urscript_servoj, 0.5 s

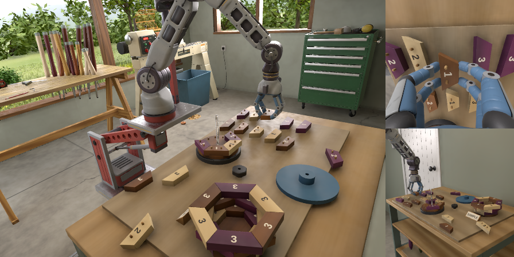R joints -19 29 108 1 43 19, 787 178 60, -1 1 -100, 100 0 -1, 32, tips 18 -24 146, 18 23 145, -18 24 146, -18 -24 146. Torso joints 382. Base. Camera 1175 -736 472, -61 67 -43, 76 64 -8
servoj([-0.3402, 0.5115, 1.8887, 0.0136, 0.7443, 0.3313])
rq_move(191)
set_thumb([0.018, -0.024, 0.146])
set_index([0.018, 0.023, 0.145])
set_middle([-0.018, 0.024, 0.146])
set_ring([-0.018, -0.024, 0.146])
set_torso([0.382])
set_base([0.000, 0.000, 0.0000])

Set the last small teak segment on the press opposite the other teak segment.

servoj([-0.0961, 0.3039, 2.0900, -0.0026, 0.7517, 0.7033])
rq_move(221)
set_thumb([0.018, -0.018, 0.144])
set_index([0.018, 0.013, 0.143])
set_middle([-0.018, 0.012, 0.142])
set_ring([-0.018, -0.012, 0.142])
set_base([0.000, 0.000, -0.0001])
